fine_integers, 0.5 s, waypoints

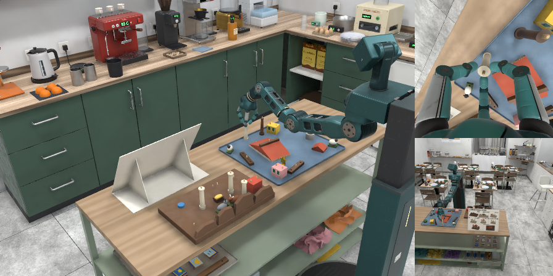R 749 -53 108, 13 2 -99, -97 -19 -13, 27, tips 0 -22 151, 19 11 151, -19 11 151. Base. Camera -636 1324 1111, 68 -54 -49, -64 -77 -4
74882,-5264,10830,-23422,19379,-1267,2681,0,-2228,15140,1857,1072,15114,-1853,1070,15124,0,0,0

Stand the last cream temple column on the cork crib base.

74956,-5242,8172,-23404,19371,-1289,3298,0,-2437,15243,2141,1263,15262,-2155,1271,15272,3,-1,1
